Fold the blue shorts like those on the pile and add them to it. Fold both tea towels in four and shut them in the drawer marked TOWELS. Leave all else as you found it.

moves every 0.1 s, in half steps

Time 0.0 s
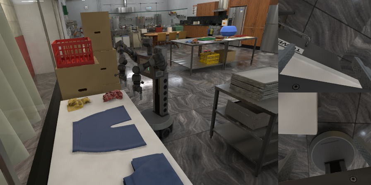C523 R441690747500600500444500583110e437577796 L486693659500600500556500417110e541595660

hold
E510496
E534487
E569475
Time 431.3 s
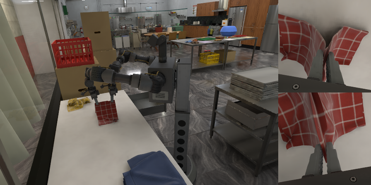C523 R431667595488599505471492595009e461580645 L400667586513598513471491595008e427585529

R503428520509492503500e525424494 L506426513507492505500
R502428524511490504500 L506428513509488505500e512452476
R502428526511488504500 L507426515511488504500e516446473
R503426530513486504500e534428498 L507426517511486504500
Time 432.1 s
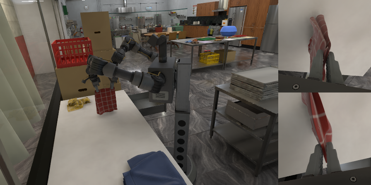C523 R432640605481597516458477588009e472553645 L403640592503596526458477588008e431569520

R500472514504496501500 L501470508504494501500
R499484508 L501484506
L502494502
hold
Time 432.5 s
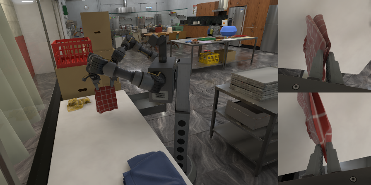C523 R432637607480597517457476587009e474551646 L404637593502596528456476587008e432567519

hold
hold
L500500500
hold
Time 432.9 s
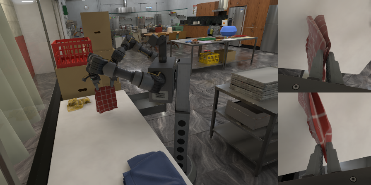C523 R432637607480597517457476587009e474551646 L403637593502596528456476587008e432567519

R502500502
hold
hold
hold
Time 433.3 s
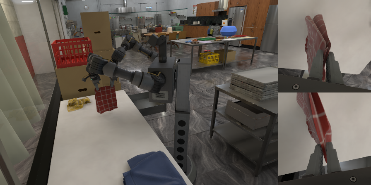C523 R432637607480597517457476587009e474551646 L404637593502596528456476587008e432567519

hold
R500500500
hold
hold
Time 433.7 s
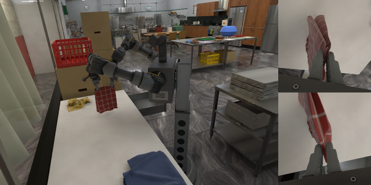C523 R432637607480597517457476587009e474551646 L403637593502596528457476587008e432567519

hold
B500500495
B500500486
B500500474
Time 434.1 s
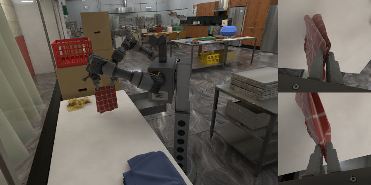C523 R432637609481597517459476588009e475551647 L404637596503596528459476588008e431567521

R501500506 L501500504 B500500464
L501500506 B500500453
B500500444
B500500436
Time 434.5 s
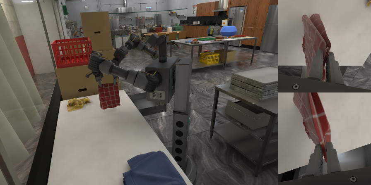C523 R438638626483597520471476593009e484551657 L407637617507596527471476593008e425568536

L501498502 B500500429
B500500424
B500500418
R504498503 B500500416
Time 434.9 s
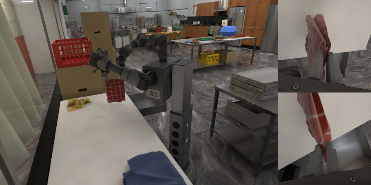C523 R450638650488597523492476597009e502551670 L419637648512596525492476597008e418567565

B500500416
B500500415
B500500418
R500500500 L502500499 B500500421
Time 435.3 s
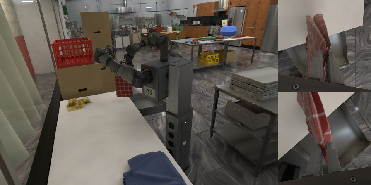C523 R470637673494597525516476596010e524551679 L439637678518596521515476596008e418567597

B500500426
B500500433
R500500497 B500500440
B500500448
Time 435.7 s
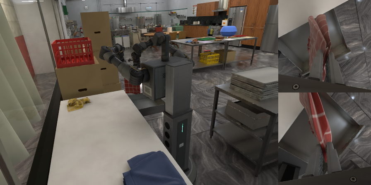C523 R489638687499597526533476591010e544551683 L459637698521596517533476591008e424568624

B500500458
R497498498 L497498498 B500500469
B500500480
hold
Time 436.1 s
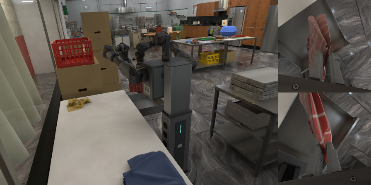C523 R497638692501597526541476588010e554551683 L469637705523596516540476588008e429567636

R498500496 L496500495
L497500496
hold
hold
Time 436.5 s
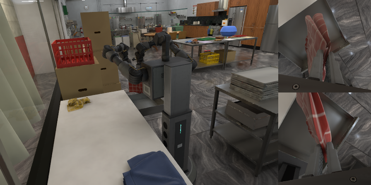C523 R497638691501597526541476588010e554551683 L468637704523596516540476588008e429568636

hold
hold
hold
hold
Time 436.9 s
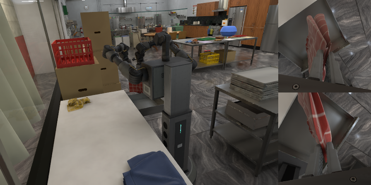C523 R497638691501597526541476588010e554551683 L468637704523596516540476588008e429568636

hold
hold
hold
hold
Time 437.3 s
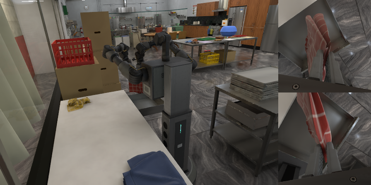C523 R497638691501597526541476588010e554551683 L468637704523596516540476588008e429568636

hold
hold
hold
hold
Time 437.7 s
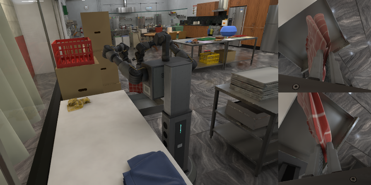C523 R497638691501597526541476588010e554551683 L468637704523596516540476588008e429568636

hold
hold
hold
hold
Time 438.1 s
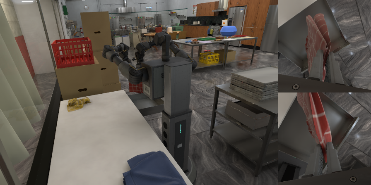C523 R497638691501597526541476588010e554551683 L468637704523596516540476588008e429568636

hold
hold
R502500505500498500500 L501500503500498500500
R515500534503488499500e523490508 L512500520503488499500
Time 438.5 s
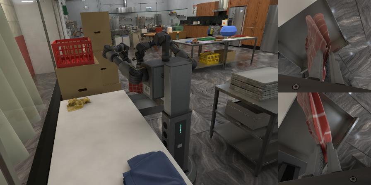C523 R497638692500597526540476589010e554551683 L468637705523596516539476589008e429568636

R530500565505476498500e543486522 L522500538505478498500
R539500586507470499500e555490533 L529502551507470499500
R540502589507468499500e556498539 L530502553507468499500
R534504586507468499500e552502534 L528504552507468499500
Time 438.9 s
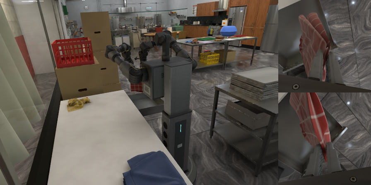C523 R504638708496595530521472594010e563549689 L474638714519595524521472594008e433569640

R528504585508468498500 L522504551510468499500
R521506581510468499500 L516506548510468499500
R517506580509468500500 L515506547508470498500
R516510582507470499500 L515510550507470499500
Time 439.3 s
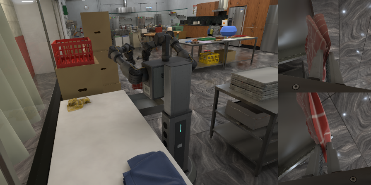C523 R508639724489594533500467594010e572551695 L477639724514593533501467594008e439572645

R513514583506472501500 L515516552506472501500
R508524587506474501500e524526527 L514524553506472501500
R503532589508474502500 L509532553506474501500
R500540585506474501500 L506540551508474502500
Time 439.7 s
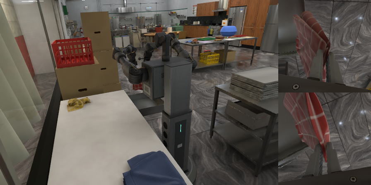C523 R510644741483592534483463591009e577556700 L479644734507592538484463592008e447576652

R496546576506474501500 L503546548508474502500
R494548559506476501500e513558535 L502550538506476501500
R494552543506480501500e513562535 L499552530504480500500
R495558525503488502500 L495556520504488500500
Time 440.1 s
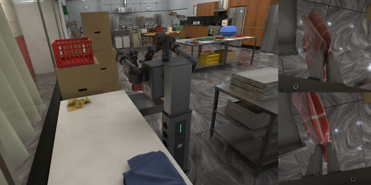C523 R509654752477591534470460587009e579567707 L479654742500591542471460587008e454583656

R496564516 L494562515
R495566509 L495566509
R495564504 L496564507500500500500
R500552496 L502554497
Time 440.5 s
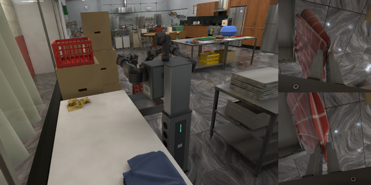C523 R508667754477591534469460586009e577576710 L478667743500590543470459586008e455591658

R505542482 L507542483
R516530456e521518512 L515530458
R523524435e532514513 L523524435e457502483
R527524423e531508510 L525524422e455500482
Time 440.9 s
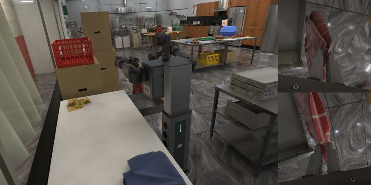C523 R511673745477591535470459586009e580581712 L482673735500590543470459586008e449595657

R528528422e524504507 L528526422
R528536426e511508504 L526536425
R525546431 L523546430
R523554435 L523554435
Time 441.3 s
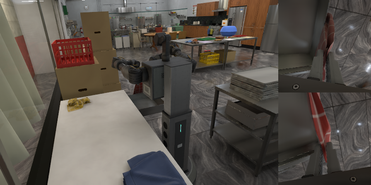C523 R516681731477591535470459586009e583582713 L486680721500590543470459586008e443597654

R522560437 L524560438
R522564437 L524564438
R521566438 L521566438
R520566440e480544503 L520568440e500542500
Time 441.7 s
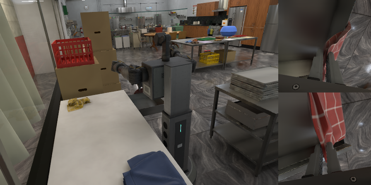C523 R520693719477591535470459586009e582591715 L491693709500590543470459586008e441606653

R521566443 L521568443
R521568443e489568503 L521570443
R521570443e495582504 L520568445
R521570446e492578498 L520568445
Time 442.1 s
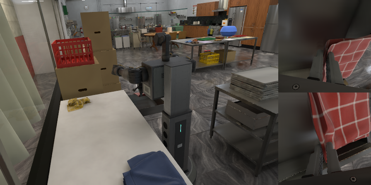C523 R524706708477591534470459586009e579603715 L495706698500590543470459586008e441615653

R518566448e484564496 L520564447
R519564446e485564494 L520564445498500499500
R520560445498500499500e498576492 L517560445
R520554445e500574491 L519556446
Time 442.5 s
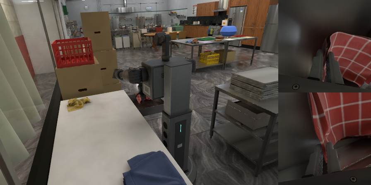C523 R528719698477591534469460586009e577616714 L498719687500591542470460586008e443625652

R519552446 L519552446498500499500
R517544450498500499500 L519544451
R516538456 L517536454496500500500
R512526466498500499500 L513528464
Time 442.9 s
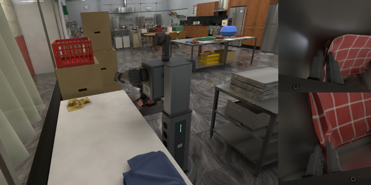C523 R531727688477592533469461587009e575627711 L502727678500591541470461587008e445634650

R511520472497500501500 L511520472
R507512479497500501500 L506512481498498499500
R505508487e506518497 L503506486
R501504494498500499500e505510498 L501504494
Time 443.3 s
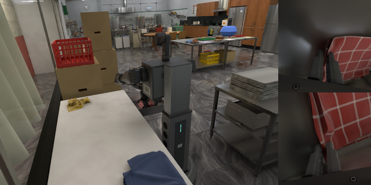C523 R533729685477592532469462587009e575632710 L503729674500592540469462587008e446637650

R501502498e504504500
Re503502499
hold
hold
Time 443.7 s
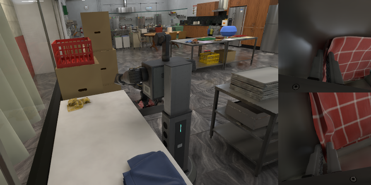C523 R533730685478592531469463587009e576633710 L503730674500592540469462587008e446637649

hold
R500500500500500500515 L500500500500500500516
hold
hold
hold
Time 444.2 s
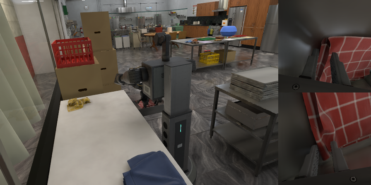C523 R533730685478592531469463587024e576633710 L503730674500592540469462587024e446637649

hold
hold
R500498500500500500516 L500498500500500500516
hold
hold
